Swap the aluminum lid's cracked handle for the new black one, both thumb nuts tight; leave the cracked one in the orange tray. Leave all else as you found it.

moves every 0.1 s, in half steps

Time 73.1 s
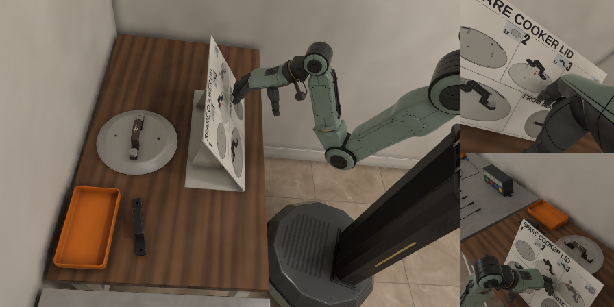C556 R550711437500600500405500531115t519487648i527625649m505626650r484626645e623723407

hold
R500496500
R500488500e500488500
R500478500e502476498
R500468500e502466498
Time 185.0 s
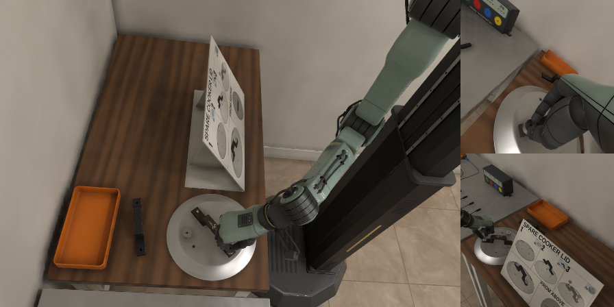C556 R533733328499600499400499500000t519542649i522570650m508553590r486549580e617680400

R501502498502570499500
R499502498501576498500
R499500498501580498500
R500500500501580498500
R500508500502568499500
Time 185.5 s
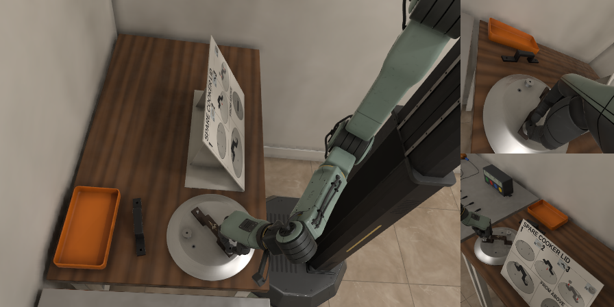C556 R533733328499600499429500570000t519542649i522570650m508553590r486549580e606680384

R502518501503548497500
R502516501501502496500
R502512501501448496500t501500500
R504512501501418498500
R504514501501412498500t501501500
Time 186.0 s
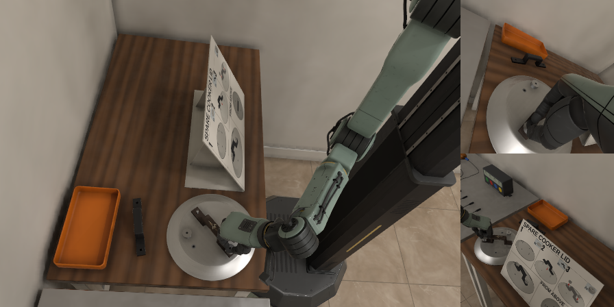C556 R532734328499600501412499548000t520543649i522569650m508553590r486549580e608680387

R502512501499418498500
R502512501499424498500
R502512499501430498500
R504512501501436498500i500501501
R504512501498442499500t500501500
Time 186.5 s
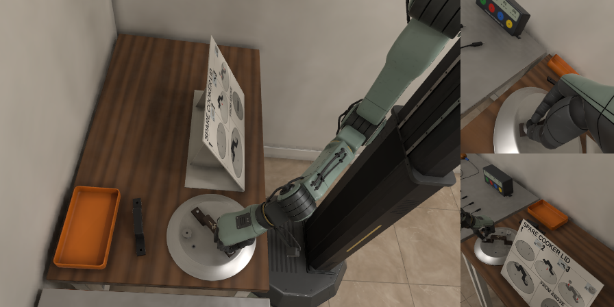C556 R532734328499600500401499483000t520543649i522569650m508553590r486549580e618680401

R504514501499446498500
R504514501501448498500
R504514501501450498500i500502500
R504514501501452498500
R504514501501452498500
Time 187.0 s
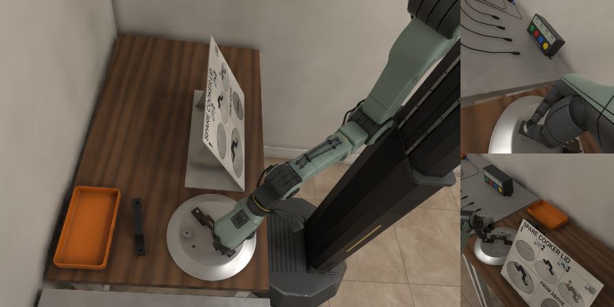C556 R533734328499600500420499440000t519543649i522569650m508553590r486549580e623679402

R502514501501450498500
R502512501501450498500
R502512501501450498500
R502512501501446498500
R502512501501442498500
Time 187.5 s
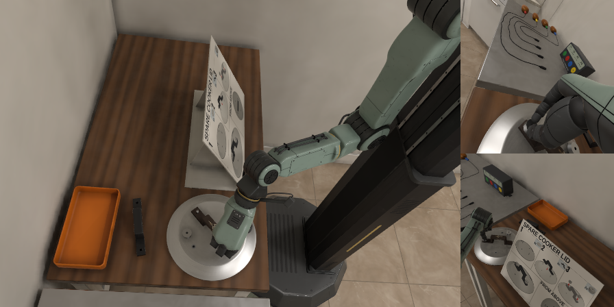C556 R532734328499600500457499410000t519543649i522569650m508553590r486549580e619680397

R502514501501438498500
R502514501501432498500
R502514501501424498500
R502514501501418498500i499503501
R501514502503414497500
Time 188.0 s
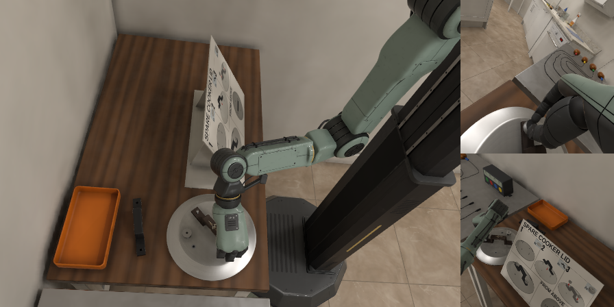C556 R533734328499600499516499401000t519543649i522569650m508553590r486549580e603680389

R501514502503410497500
R502514501501410498500
R502514501501424498500t501500500
R501514502501458498500i499503502
hold
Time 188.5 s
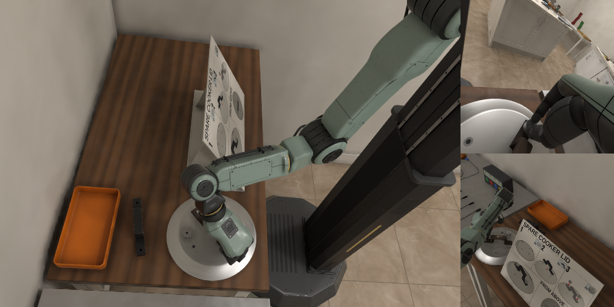C556 R533734328500600499575500434000t520543649i522569650m508553590r486549580e584676381

hold
R501514502t499500500i499505501
R502510501500506500500
R502500501500520500500
R500492500500538500500
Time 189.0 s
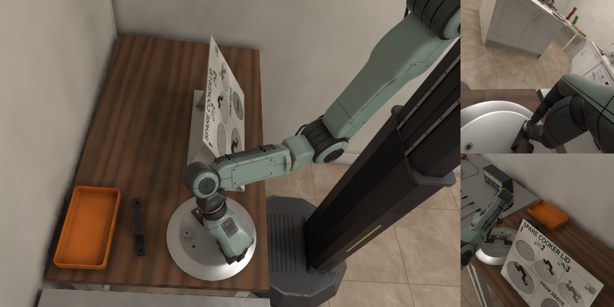C556 R533733328500600500567500426000t519543649i521571651m508553590r486549580e586676381

R500494500500560500500
R500498500499574502500i500499499
R502500501499580502500i500497499
R500498500499580502500
R500500500498580501500
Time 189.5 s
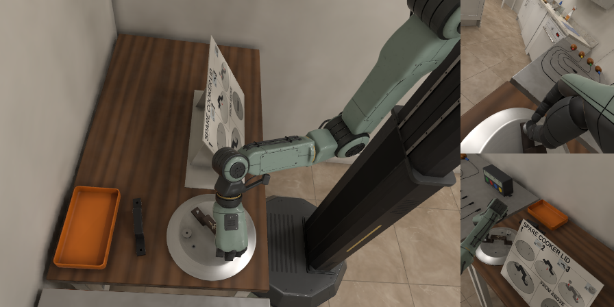C556 R533733328501600501503501400000t519543649i521570651m508553590r486549580e603680390

R500500500497576503500
R500500500499570504500
R500498500499564502500
R500498500499558502500
R500500500499554504500
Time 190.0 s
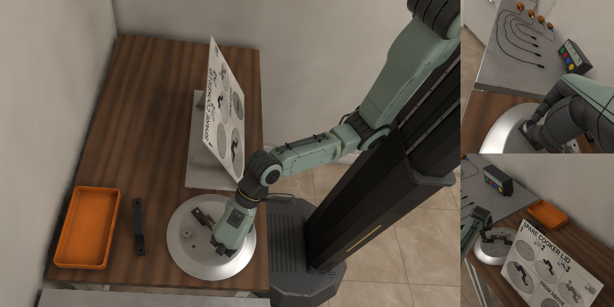C556 R533732328501600500443501418000t519543649i521570651m508553590r486549580e619680397

R501500498499552504500
R500500500499550502500
R500498500500548500500
R500500500500548500500
R501502498499550502500
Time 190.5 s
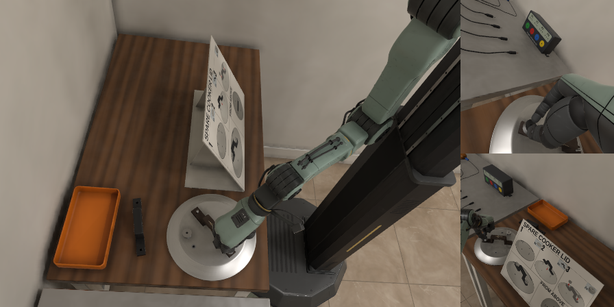C556 R533732328500600500412500453000t519543649i521570651m508553590r486549580e623679402

R501500498499550502500
R500500500500550500500
R500500500500554500500
R501500498500558500500
R499500498501562498500
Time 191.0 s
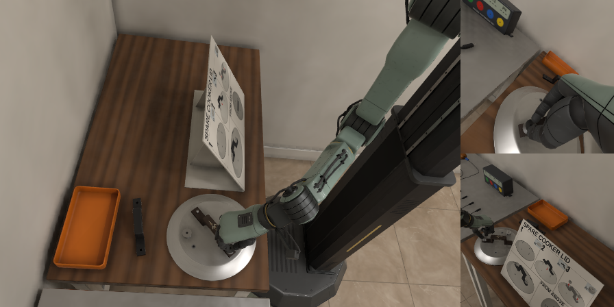C556 R533732328499600499400499498000t519543649i521570651m508553590r486549580e618680401

R498502499502568499500
R501502498502574499500
R501500498501578498500
R501500498501582498500
R500506500502572499500
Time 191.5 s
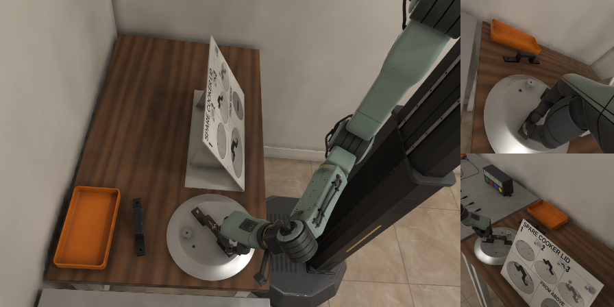C556 R533733328499600499423500564000t519543649i521570651m508553590r486549580e606680385

R500516500503552497500
R502516501501512496500
R504514501501458496500t501500500
R502514501501422496500
R502514501499412498500
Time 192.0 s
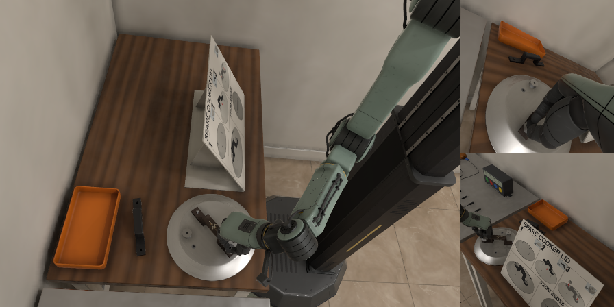C556 R532734328499600501418499558000t520543649i521569650m508553590r486549580e607680386

R502514501499416498500
R504514501501422498500i500501500
R504514501501428498500
R504514501499436498500
R504512501498442499500i500501500
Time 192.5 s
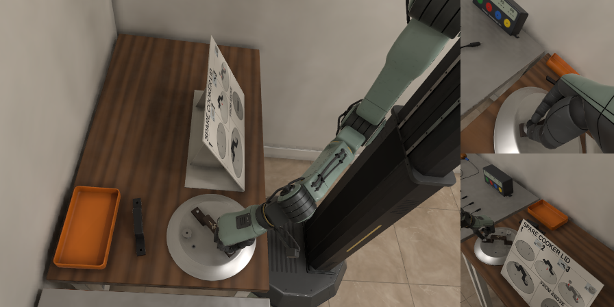C556 R532734328500600500401500486000t520543649i521569650m508553590r486549580e618680401

R504514501500446500500
R502514501501448498500
R504514501501450498500
R504514501501450498500
R502514501501450498500
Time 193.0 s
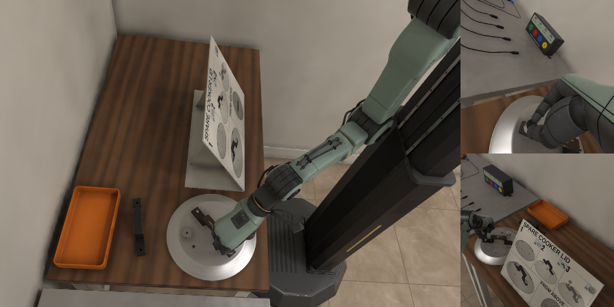C556 R532734328499600500419500442000t519543649i521570650m508553590r486549580e623679402

R502514501499452498500
R502512501499450498500t500501500
R502512501501450498500
R502512501500448500500i500501501
R502512501500442500500
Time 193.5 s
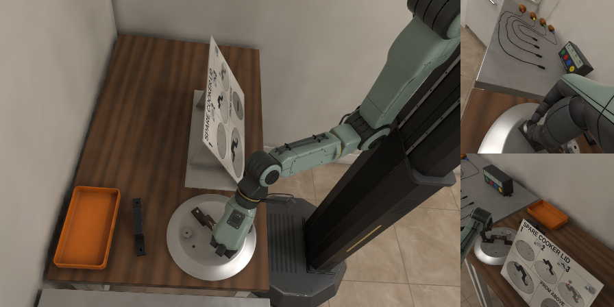C556 R533734328499600500455499411000t520543649i522569650m508553590r486549580e620680397

R502514501501438498500
R502514501501434498500
R502514501501426498500
R502514501502418499500
R501514502502414499500
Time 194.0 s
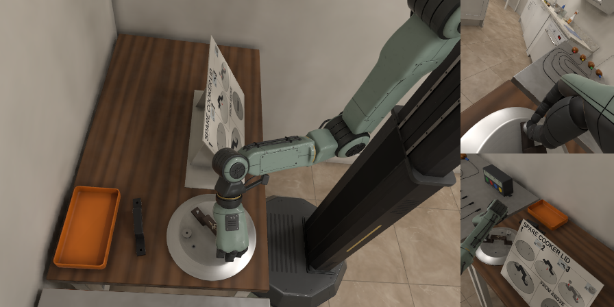C556 R533734328499600500521500402000t520542649i522569650m508553590r486549580e603680390

R501514502501412496500i500502501
R499514502501410496500
R499514502501418498500t500501499i500503501
R502514501501452498500t499501499
R502514501502484499500
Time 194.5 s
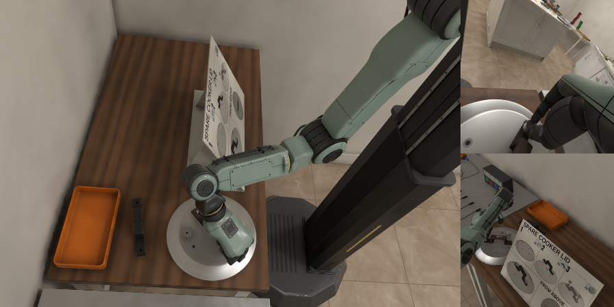C556 R533734328500600499574499433000t520543648i522568650m508553590r486549580e584676381

hold
Ri499504501
Ri499505501
hold
R499508502500508500500
R499496502499522502500t501500501i499505501
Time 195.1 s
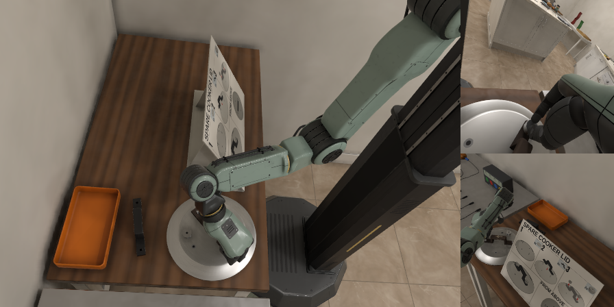C556 R533734328501600500574500433000t519544648i522568650m508553590r486549580e584676381

R500492500499542502500i499505501
R500494500498564501500i500501500
R500498500498578501500t500499500i500498500
R502500501499580502500i500497500
R500498500499580502500
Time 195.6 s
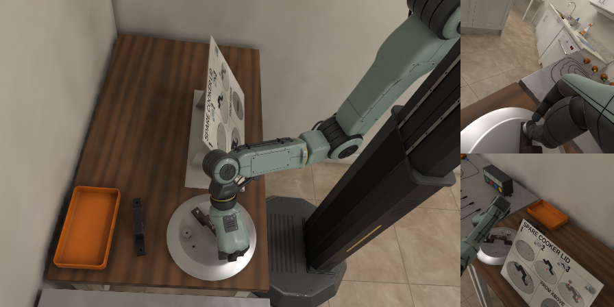C556 R533733328501600501529500404000t519543649i521572651m508553590r486549580e600680388

R500500500498578501500i500498499
R500500500498574501500
R500500500499568502500
R500498500499564504500
R500498500499558504500
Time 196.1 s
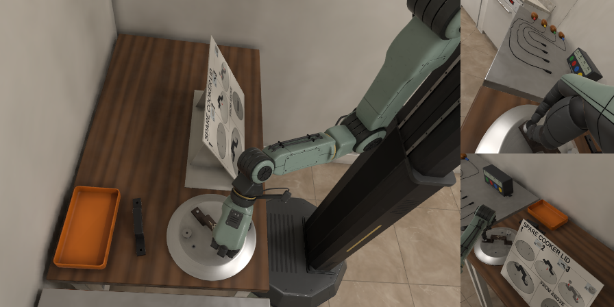C556 R533732328501600500455501411000t519542649i522569650m508553590r486549580e618680396

R500500500499554502500
R500500500499550502500
R501500498499550502500
R501500498499550502500
R500500500499548502500
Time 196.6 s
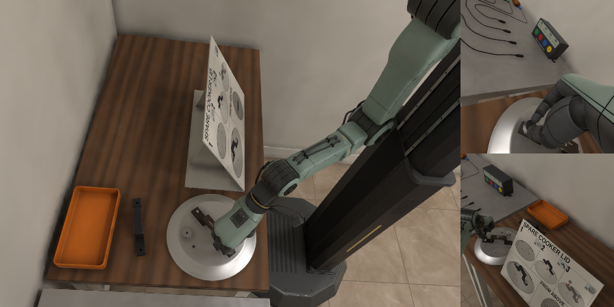C556 R533732328500600500418500443000t519542649i522569650m508553590r486549580e623679402

R500500500500548500500
R500500500500550500500
R499500498502552501500
R501500498502554501500
R500500500500558500500
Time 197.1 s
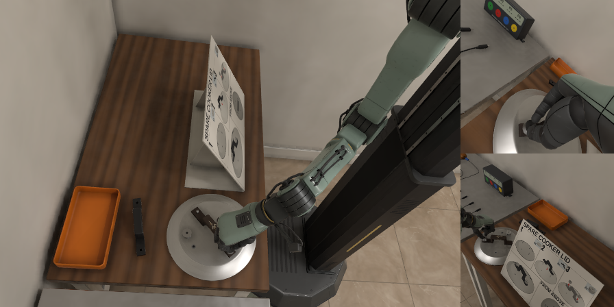C556 R533732328500600500401500488000t519542649i522569650m508553590r486549580e619680401

R500500500500564500500
R500502500501570498500
R501502498501576498500
R501500498501580498500
R501500498503580497500
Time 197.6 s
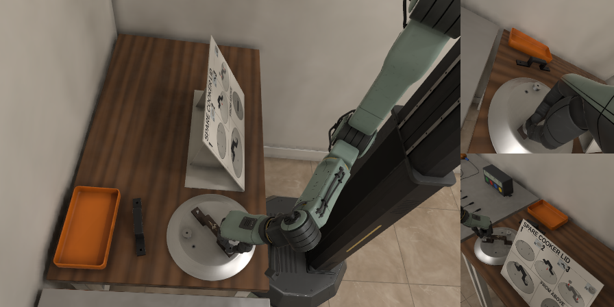C556 R533732328499600499412500547000t519542649i522569650m508553590r486549580e608680388

R500508500503568497500
R500518500501548498500
R500516500501500498500
R502512501501446496500
R502512501501420496500t501501500i500501501
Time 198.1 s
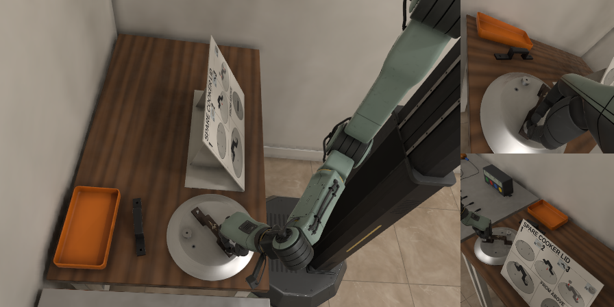C556 R533734328499600500426499567000t519542649i522569650m508553590r486549580e605679383

R502512501501414498500i500501501
R502512499501416498500i500502501
R502514501501424498500
R502514501498430499500
R502512501498436499500
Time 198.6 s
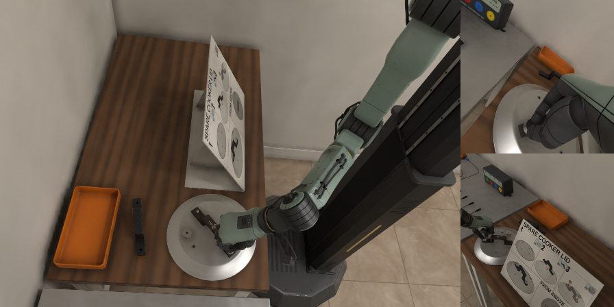C556 R532733328499600501400499500000t519543649i522568650m508553590r486549580e617680399

R502512501499444498500
R502514499501446498500i499503501
R502514499501448498500
R504514501501450498500
R504514501501450498500
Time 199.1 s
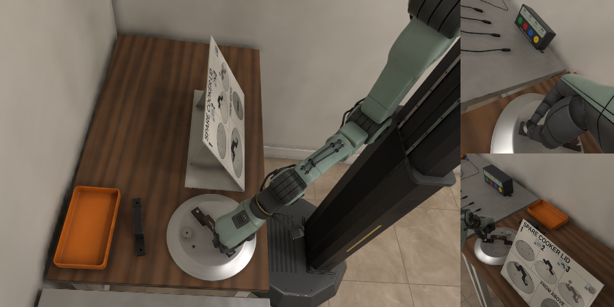C556 R532733328499600500412500452000t519543649i522568650m508553590r486549580e622679402

R504514501501450498500i500504501
R502514501501450498500
R502514501501450498500
R502514501501450498500
R502514501501448498500i499505501
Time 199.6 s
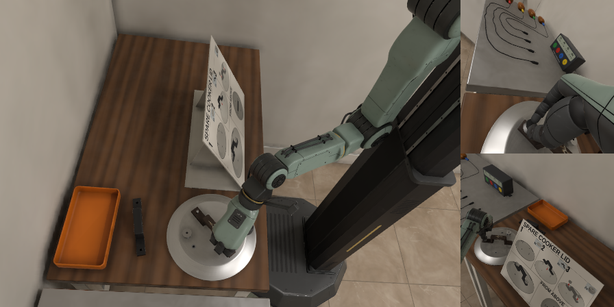C556 R532733328499600500443499418000t519543649i522569650m508553590r486549580e621680398

R504514501501442498500
R504514501501436498500
R502514501501430498500
R502514501501424498500t501500500
R502514501502418499500i499505501
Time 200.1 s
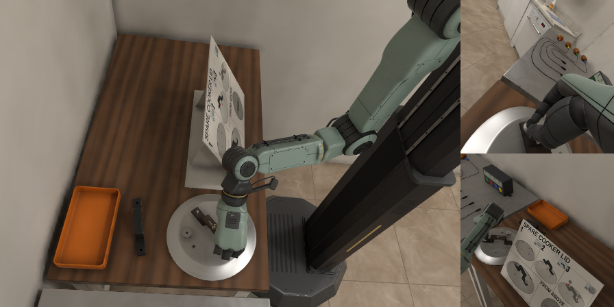C556 R532733328499600499501499400000t519543649i522569650m508553590r486549580e607680391

R502514501503414497500
R502514501503412497500
R502514501502410499500
R504512501501422498500i499505502
R504512501501458498500
